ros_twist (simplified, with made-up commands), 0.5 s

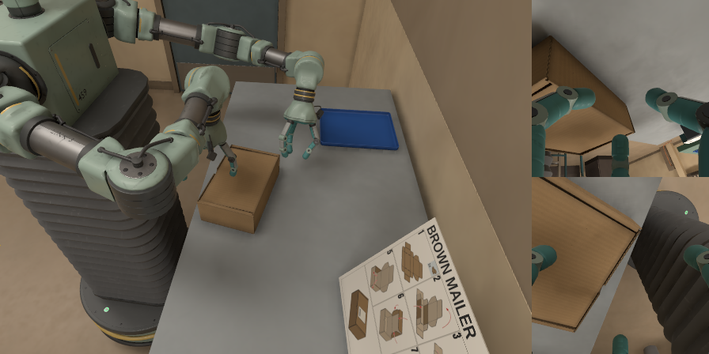R 392 -54 192, -13 2 -99, -98 16 14, 128, tips 0 -72 147, 62 36 147, -62 36 147. L 613 78 144, -9 -49 -87, 98 -18 0, 54, tips 0 35 147, 30 -17 147, -30 -18 147. Base. Camera 632 -672 802, -9 69 -72, 99 14 0

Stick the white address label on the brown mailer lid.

right_twist: {linear: {x: 0.055, y: -0.257, z: -0.002}, angular: {x: -0.04, y: -0.43, z: 0.11}}
right_gripper: {position: 0.093}
right_thumb: {thumb_x: 0.000, thumb_y: 0.021, thumb_z: 0.000}
right_index: {index_x: -0.033, index_y: -0.019, index_z: -0.001}
right_middle: {middle_x: 0.033, middle_y: -0.019, middle_z: -0.001}
left_twist: {linear: {x: 0.000, y: -0.002, z: 0.000}, angular: {x: 0.00, y: 0.00, z: 0.00}}
left_gripper: {position: 0.054}
left_thumb: {thumb_x: 0.000, thumb_y: 0.000, thumb_z: 0.000}
left_index: {index_x: 0.000, index_y: 0.000, index_z: 0.000}
left_middle: {middle_x: 0.000, middle_y: 0.000, middle_z: 0.000}
cmd_vel: {linear: {x: 0.000, y: 0.000}, angular: {z: 0.000}}
